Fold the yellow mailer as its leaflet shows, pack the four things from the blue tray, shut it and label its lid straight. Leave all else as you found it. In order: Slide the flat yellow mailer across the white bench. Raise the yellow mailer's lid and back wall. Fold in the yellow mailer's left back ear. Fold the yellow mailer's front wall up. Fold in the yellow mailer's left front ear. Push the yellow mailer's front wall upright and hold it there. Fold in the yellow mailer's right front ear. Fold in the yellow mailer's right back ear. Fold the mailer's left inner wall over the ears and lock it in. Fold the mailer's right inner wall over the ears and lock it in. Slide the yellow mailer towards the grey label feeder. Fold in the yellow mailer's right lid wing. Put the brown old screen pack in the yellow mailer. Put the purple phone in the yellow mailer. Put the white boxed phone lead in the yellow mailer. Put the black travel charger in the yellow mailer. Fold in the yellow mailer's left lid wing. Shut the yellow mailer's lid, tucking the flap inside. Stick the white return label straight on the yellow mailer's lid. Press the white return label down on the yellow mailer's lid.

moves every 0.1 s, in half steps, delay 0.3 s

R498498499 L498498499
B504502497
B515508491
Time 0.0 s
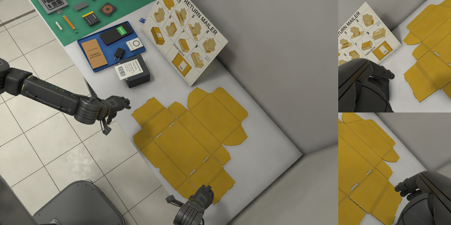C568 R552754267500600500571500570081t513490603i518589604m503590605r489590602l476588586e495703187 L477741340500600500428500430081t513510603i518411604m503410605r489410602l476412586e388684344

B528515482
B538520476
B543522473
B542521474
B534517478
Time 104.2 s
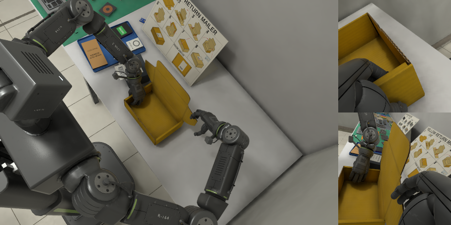C568 R552740333454589499486494599053t512506604i518572606m503572605r489573602l477574592e542706245 L487790376474596490441493581004t514470604i520454604m504454603r490455602l476454592e437694416

R510582562492542526500
R486594550494538524500
R475588535495526517500
R477568525
R483542515499506501500
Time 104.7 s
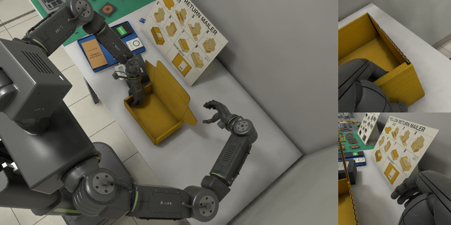C568 R562746347439579510515499599053t512506604i518572606m503572605r489573602l477574592e544707259 L487790376475596490441493581004t514470604i520454604m504454603r490455602l476454592e437694416

R492522509
hold
hold
hold
hold
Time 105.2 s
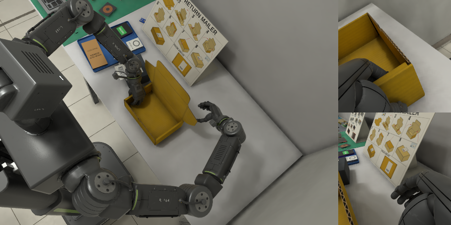C568 R559756351436576514524502597053t512506604i518572606m503572605r489573602l477574592e541714262 L487790376474596490441493581004t514470604i520454604m504454603r490455602l476454592e437694416

R491498492
R483498483501500499500t500499500i500501500m500501500r500501500l500501500
R468498470506506500500
R454498462511514500500t500498500i500502500m500502500r500502500l500501500
R442502462513524504500i500502500m500502500l500501500
R436506469514532511500t500496500i500503500m500503500r500503500l500502499
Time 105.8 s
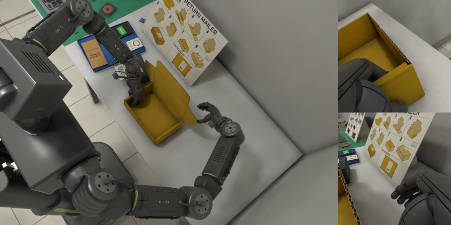C568 R557757350437576515524501597054t512506604i518572606m503573605r489573602l477575592e541714260 L487790376474596490441493581004t514470604i520454604m504454603r490455602l476454592e437694416

R436508486512538519500t501496500
R441510502512540525500t503495500l500502499
R449508515509538528500t504496500m500501500l499503499
R458508524509534528500t504501500i500499500m500498500r500498500l499501500
R468506525509528522500t503505501m500499500
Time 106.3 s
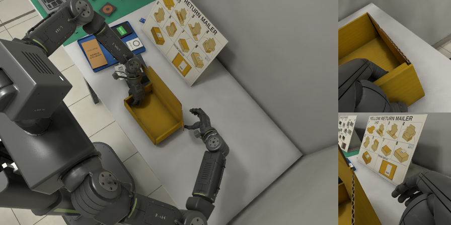C568 R547757345437571533542495591061t510503604i518576606m503576605r489576602l478575592e537716243 L487790376474596490441493581004t514470604i520454604m504454603r490455602l476454592e437694416

R475506523506522517500t502512501i500496500m500497500r500496500l500498500
R481506520505516510500t502522499i500491500m500495500
R484506520503514506500t502522498i500490500m500494500r500496500l500497500
R486506520502512504500t502526494i500486498m500490498r500497500l500497500 L494514500
R488504519503510503500t501516496m500491499r500491500l500491500
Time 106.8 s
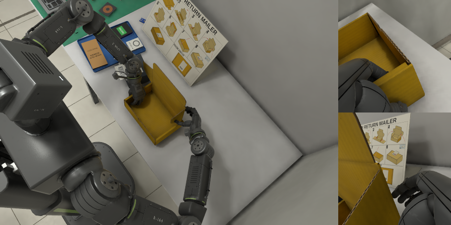C568 R540758349436559549560499580054t512507605i518573606m503574605r489573602l477574592e534718239 L487790376474596490441493581004t514470604i520454604m504454603r490455602l476454592e437694416

R488504516501508501500t501504499i500492499m500493500r500488500l500489500
R489504514500508500500t500496501i500498500m500498500r500493500l500494500
R489504514500508500500t500499500i500501500m500502500r500503500l500503500
R492502514500508500500t500493502i500500501m500499501r500501500l500501500e507494510
R493502513500508500500t500491502e506494508
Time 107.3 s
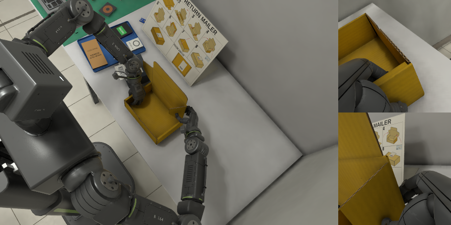C568 R538759352438556555566499575024t513525603i518562604m503562605r489562603l477563592e534719240 L487790376475596490441493580004t514470604i520454604m504454603r490455602l476454592e437694416

R495502514500508500500t501493502m500499501r500496500
R496502513500506500500t501500500r500494500l500495500
R496502510500506500500t502509498i500497499m500499499l500495500
R497502509500506500500m500498499
R499502507500508500500r500498499
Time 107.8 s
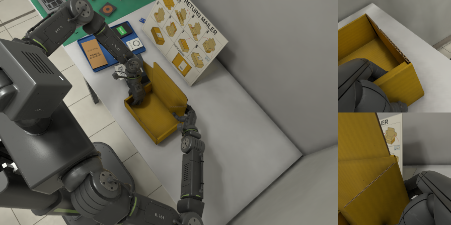C568 R537759354441556559570499571032t511517605i518562605m503562606r489561603l477564592e535718241 L487790376475596490441493580004t514470604i520454604m504454603r490455602l476454592e437694416

R499500507t501506500i500498500r500497499
R499500507499506499500t501506499i500497500m500499500l499499500
R497500509499506499500t501507499i500496500m500498500
R499500510500506500500t501508498i500495499m500497500l500498500
R500500508500506500500t501509498i500495499m500497500l500498500
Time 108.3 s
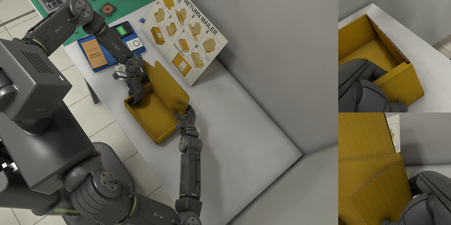C568 R537759356444556561573499568022t512525603i517559605m503560605r489557602l477559592e534720241 L487790376475596490441493580004t514470604i520454604m504454604r490455602l476454592e437694416

R500500506500506500500t500509498i500495499m500497500r501498500l500497500
R500500506t500510497i500494499m500497499r500499500
Rt500510497i500493499m500497499r500499500l500497500
Rt500510496i500492498m500496499r500498500
Rt499504499i500495499m500498500r500499500l500498500
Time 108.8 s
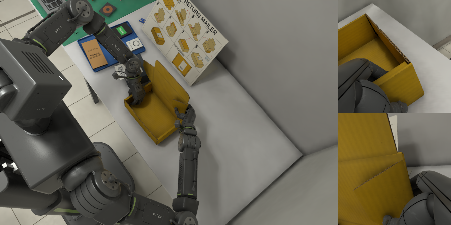C568 R537759357446556563576499565013t513530603i517555604m503556605r490555602l477556592e532723242 L487790376475596489441493580004t514470604i520454604m504454604r490455602l476454592e437694416

Rt499504499r500499500l500498500
Rm500499500r500499500
Rt500505498l500498500
Ri500496499m500498500
Rt500507498i500495499m500498500r500499500
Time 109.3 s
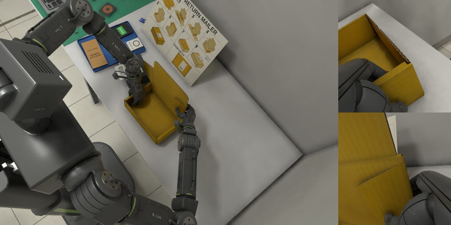C568 R537759357447556564576499565006t513533602i517551604m503553604r490553602l477552592e531724242 L487790376475596489441493580004t514470604i520454604m504454604r490455602l476454592e437694416

Rt500510496i500494498m500497499
R497500500t500512495i500493498m500497499r500498500l501498500
R496500502
Rt500512495i500492498m500496499
Rt501514494i500491497r500497499l500498499
Rt501516493i499490497m500495498
Rt502519491i499489496m501495498
Rt502520490
Rt502521490i500488495m501494497
R497500500t501515493i500492497m500495498 Lt502476489i497509496m500503499
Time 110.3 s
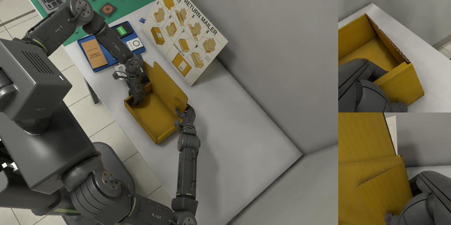C568 R537759358447556564576499565004t512534602i517550604m503551604r489551602l477551592e531724242 L487790376475596489441493580004t514470604i520454604m504454604r490455602l476454592e437694416

R498500496t500511496i500494498m500496499 L496512499496502499500t501481493i497506498m500502500r500502499
R500500494t500506498i500497499m500498499r500499500l500499500 L496508499493504499500t500490497i499503499m500501500r500501500
R500500492t500501500i500499500m501500500r500499500l500499500 L496506496491504497500t500499500i501501500m500501500r500501500
R501500490t500500499i500501500m500501500r500501500l500501500 L496504496491504497500t500501500i501500500m500499500r500499500l500499500
R503500489t500500499i500501500m500502500r500502500l500502500 L497502494491502497500i501499500m500498500r500498500l500498500
R507498484m500500499r500501500l500501500 L494498494496502496500m500499500r500499500l500499500
R515498473m500500499r500501500l500501500 L493490493498500493500t500499500i501499500m500499500r500498500l500498500
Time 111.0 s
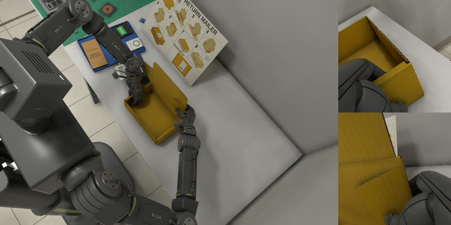C568 R537759357447556563576499565005t512533603i517550604m504551604r489551602l477551592e531723241 L487790376476596488442496581006t513472605i518453604m504454604r489455602l476454592e436695416

R523498464t500495500i500505500m500505500r500505500l500507500 L490484493503498491500t500504499i501494500m500495500r500494500l500495500
R529500455t500489501i500510500m500510501r500507500l500508500 L490476493504494490500i500492500m500494500r500492500l500491500
R535500445m499507501r500505500l500507500 L486460492510494487500t500504500i500492501m500495501r500492500l500492500
R546500431t500489500i500508500m499505500r500505500l500506500 L480434489515494478500t500503500i498494500m500496501r500494500l500493500e472428521
R542496427498494496500t500497500i500500501m500499500r500501500l500502500 L480418486516494477500i498499501m500497501l501496500e464420521
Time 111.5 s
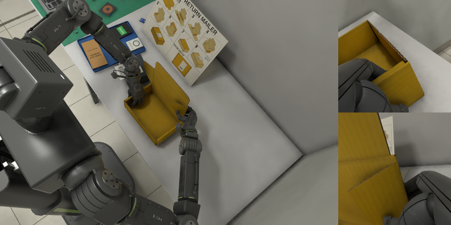C568 R539759353446556563576499565013t512529603i517554605m504554604r489554602l477554592e532720238 L486789375479597486443500582011t513474605i520450605m504451604r489452602l476451592e434696417

R519488433498480487500t500501500i500497500m500498500 L483422489511496483500t499501500m500497500e462434517
R494482445498466479500e485494466 L488432492504496490500t499505500i499496500m500493500r500495500l501494500e461460512
R479478455499458475500e488494475 L490442499500494494500t499510500i500490499m500489500r500490500l500489500e458476510
R472478460499456472500i500499500 L490448505497486492500t500515500i500485499m500486500r500488501l500485500e447486510
R469478460499454472500 L488454510494476489500t500517500i500483500m500484500r500486501l500487499e430494510
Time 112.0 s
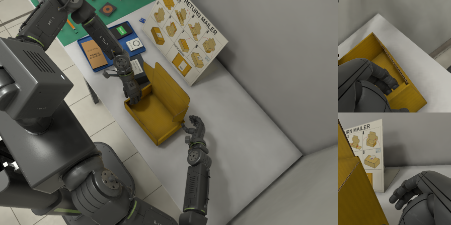C568 R546759341446558561574498567031t512518604i517562605m504561605r489560602l477562592e533713230 L484778373492599494439500580023t513478604i518443606m504444605r489443602l477441592e428683421

R468478461498454470500 L485458519491466483500t500518500i500483500m500482500r500483500l501489497e413498511
R465480461498454470500 L481464526490462479500t500515500i500486500m500484500r500483499l500491496e405502507
R464484463498454470500 L477472536490460479500t500510499r500488499l500493497e401504503
R460490467498454470500 L476480540490460479500i500496499l499494497
R455498474499454472500 L474490545490458479500i500499500l499494497
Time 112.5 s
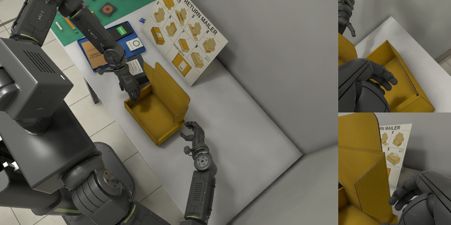C568 R542756332442569544550487586028t512520604i517560605m503560605r489560602l477562592e531710225 L482767374499600492431505572064t512499605i518422605m504423605r489424603l477423591e417679423

R451506484499456472500 L474496545490458479500
R450514494498456470500 L474500545490458479500l500498499
R449520504498456470500 L476500543490460479500
R452526510496454472500 L476502543491460480500e413538475
R454530517496454472500 L474502545491460480500e417544468
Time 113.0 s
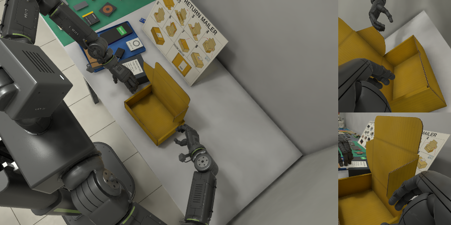C568 R534754325447581526518481597027t512520604i517560605m503560605r489560602l477562592e531708223 L478763382517598487416521549081t512508604i518412605m504413605r489412602l476414587e398680423

R459532517498456473500 L476500543493460485500
R465532516498460473500 L477500542496464496500
R471530514498464476500 L483500539499466507500e496474502
R475534512498464476500 L485502539500466517500e512464508
R476540511499460475500 L483502541501462523500e512462508
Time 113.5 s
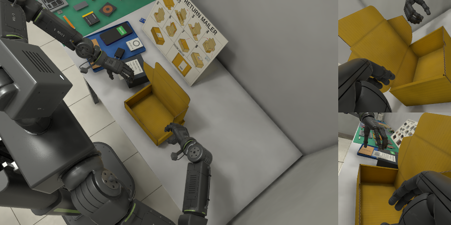C568 R524761327460591508481483597027t512520604i517560605m503560605r489560602l477562592e533713231 L474764392534593487409536520081t512508604i518413605m504413605r489412602l476413587e380687418

R482546508498458473500 L480502544501460525500e504470504
R486548506498456470500 L477502544501460525500e499478501
R490544505498456470500 L477504544501460525500e497486500
R494540503496456472500m500499500r500498500l500498500 L479502543499460524500e500490500
R502556507491464486500t500501500m500499500r500497500l500497500 L480502542499458524500e501492501
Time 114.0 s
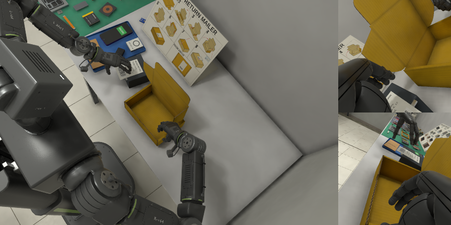C568 R521768329473596499457489589027t512520604i517560605m503560605r489560602l477562592e534717238 L471764400528596494404528499081t512508604i518413605m504413605r489412602l476413587e381681419

R509584511485474505500t501509498i500496499m500498499r500495500l500495500 L480502542499458524500e504492501
R513590515481482515500t500502500i500497500m500497500r500497500l500497500 L484500537501458525500e511496503
R513576515483486517500t500497501i500497501m500496501r500498500l500497500e490528560 L488500530501460525500e516500507
R509548511488492513500i500498501m500497501l500499500e493518557 L491500519501470520500
R506524506t500504500i500499500m500499500
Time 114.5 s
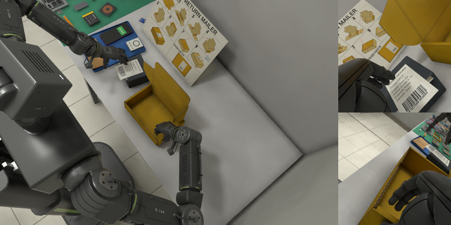C568 R521779330488599489433500575024t513522604i517559605m503558605r489557602l477559592e535721248 L467764409513599499405512472081t512508604i518413605m504413605r489412602l476413587e380679418

Rt501517496i500493498m500497499 L496498502
Rt500504500i500499500m500499500
R499500499t500504499i500497499m500498499r500495500l500495500
Rt499494502i500502501m500501501r500499500l500499500
Rt500496501m500501500r500501500l500501500
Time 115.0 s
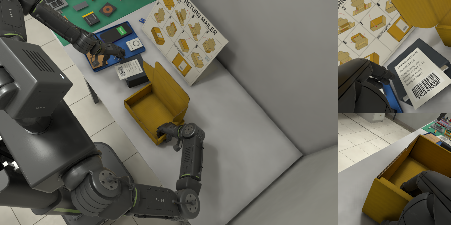C568 R523789332480596480429500571016t513526604i517554605m503554605r489555602l477557592e534725258 L465765413501600500411501454081t512508604i518413605m504413605r489412602l476413587e383679419

hold
R500498497 L500498497
R501500496
L500496497
hold
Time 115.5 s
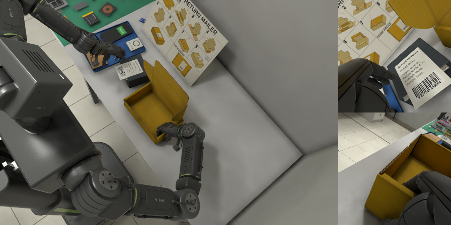C568 R523789332480596480429500571017t513524604i517554606m503554605r489555602l477556592e534725258 L465765413501600500411501454081t512508604i518413605m504413605r489412602l476413587e383679419

L500498497
hold
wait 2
Le493510496
Le484520493
Le477532489
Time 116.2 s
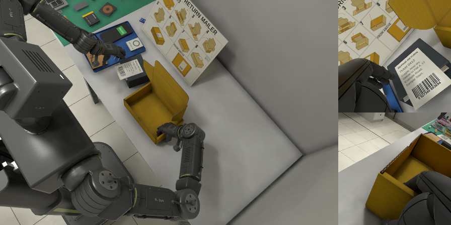C568 R523789332480596480429500571018t513524605i517554606m503554605r489555602l477556592e534725258 L465764413501600500411501454081t512508604i518413605m504413605r489412602l476413587e383679419

Le477532489
Le478534488
Le480530489
Le481532488
hold
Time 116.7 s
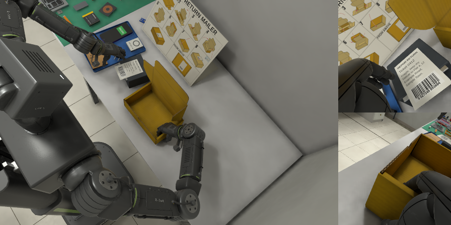C568 R523789332480596480429500571018t513524605i517554606m503554605r489555602l477556592e534725258 L465764413500600500411501454081t512508604i518413605m504413605r489412602l476413587e380683418

Le487524490
Le488528489
Le484530488
Le485532486
Le485530486
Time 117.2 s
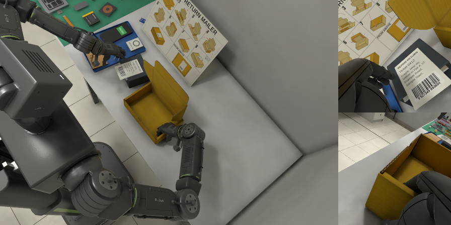C568 R523789332480596480429500571018t513524605i517554606m503554605r489555602l477556592e534725258 L465764413500600500411500454081t512508604i518413605m504413605r489412602l476413587e376689416

Le485530486
Le485536483
Le483540481
Le481546476
Le481554471
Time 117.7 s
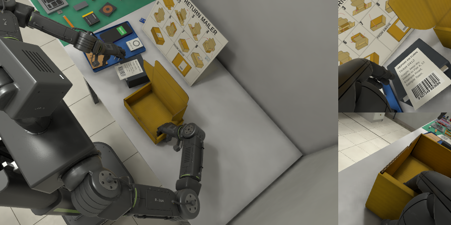C568 R523789332480596480429500571018t513524605i517554606m503554605r489555602l477556592e534725258 L465764413500600500411501454081t512508604i518413605m504413605r489412602l476413587e373695413

Le481566462
Le482580452
Le484584447
hold
hold
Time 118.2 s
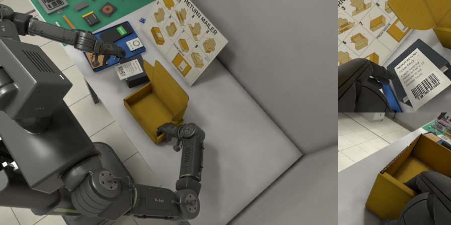C568 R523789332480596480429500571018t513524605i517554606m503554605r489555602l477556592e534725258 L465764413501600500411501455081t512508604i518413605m504413605r489412602l476413587e371703409

L497498500
hold
hold
hold
Le501512493
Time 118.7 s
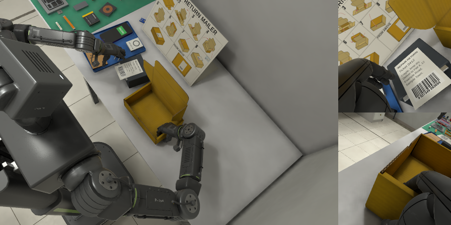C568 R523789332480596480429500571018t513524605i517554606m503554605r489555602l477556592e534725258 L465764413501600500411501454081t512508604i518413605m504413605r489412602l476413587e368713402

Le501534476
Le502560458
Le506578442
Le514586430
Le518582429
hold
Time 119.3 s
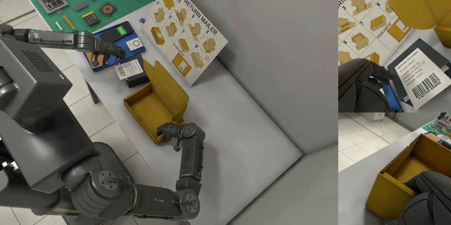C568 R523789332480596480429500571018t513524605i517554606m503554605r489555602l477556592e534725258 L465764413501600500411501454081t512508604i518413605m504413605r489412602l476413587e368717399

hold
hold
hold
hold
L472500523
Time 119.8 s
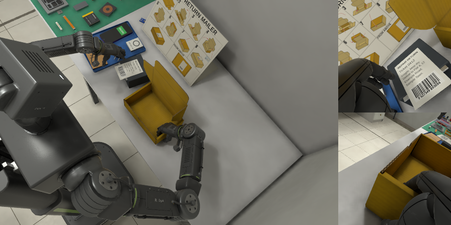C568 R523789332480596480429500571018t513524605i517554606m503554605r489555602l477556592e534725258 L465764413501600500411501454081t512508604i518413605m504413605r489412602l476413587e370730388

L445502550
L421508571500498500500e441452499
R499498499 L413512580
L416526580
L420540579
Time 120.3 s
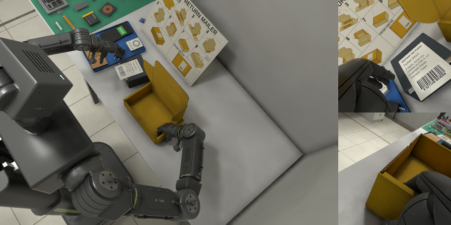C568 R523789332480596480429500571018t513524605i517554606m503554605r489555602l477556592e534725258 L460765418501600500411501454081t512508604i518413605m504413605r489412602l476413587e368728388

L428558573
L437570567
L449570554
L461560541
L477538525
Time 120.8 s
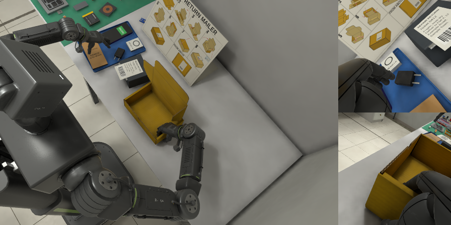C568 R523789332480596480429500571018t513524605i517554606m503554605r489555602l477556592e534725258 L443774435501600500411501454081t512508604i518413605m504413605r489412602l476413587e358720388

hold
hold
hold
L499498499501500499500
hold
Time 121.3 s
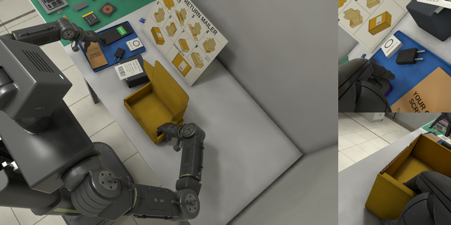C568 R523789332480596480429500571018t513524605i517554606m503554605r489555602l477556592e534725258 L439782440501600500411501454081t512508604i518413605m504413605r489412602l476413587e359720388

hold
hold
L482502527503500494500t500501500i500499500m500499500r500499500l500499500
L466506559507500487500t500502499i500498499m500498500r500498500l500499499
L451508586509500481500
L446508595511498480500
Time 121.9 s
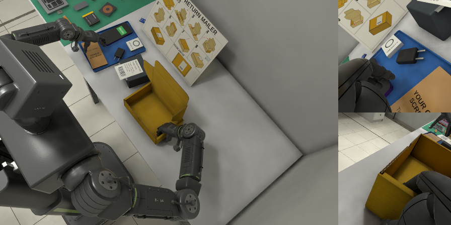C568 R523789332480596480429500571018t513524605i517554606m503554605r489555602l477556592e534725258 L438782440502600501411502454081t512509604i518413605m504413605r489412602l476413587e359720388

L450506585512498478500t500501500
L459506566514498480500
L473512540
L486520520507500493500
L493528507
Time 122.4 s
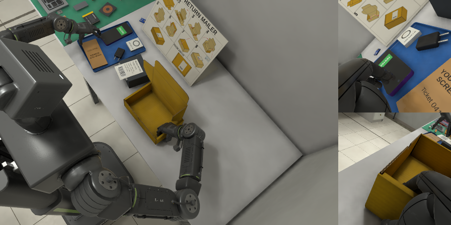C568 R523789332480596480429500571018t513524605i517554606m503554605r489555602l477556592e534725258 L431783455512599505412513454081t512511603i518414605m504411605r489410602l477415587e360719390

L497530500
L498522493
L500512489
L504504487
L512500490
